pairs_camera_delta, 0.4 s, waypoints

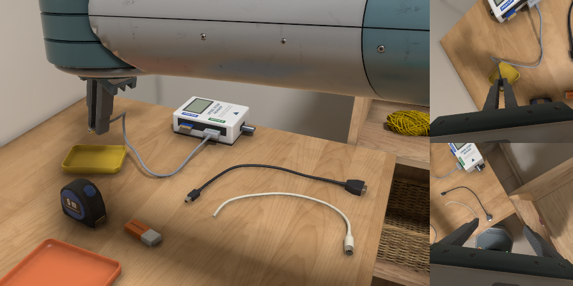R 292 -166 778, 0 87 50, 90 -21 38, 128. L -213 -36 854, -20 71 67, 69 59 -42, 12. Camera 490, 1 -87 -50

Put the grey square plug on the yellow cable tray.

R: position x=+0 y=+0 z=+0 | L: position x=-37 y=+31 z=+37 rotation rx=+1.7 ry=+1.0 rz=+4.4 grip=-12
